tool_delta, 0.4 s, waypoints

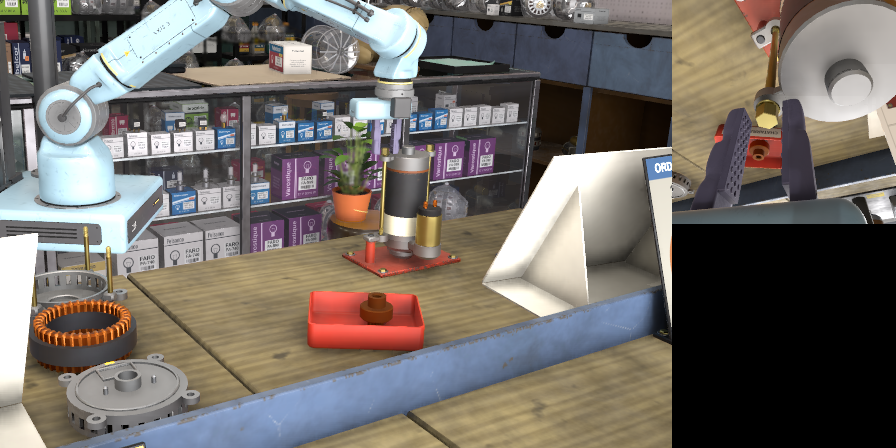R 111 302 1480, 0 100 0, 95 0 32, 24. Base. Camera 527, 1 29 96, 100 -3 0

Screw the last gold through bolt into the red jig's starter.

R509496500500500398500 B500500500
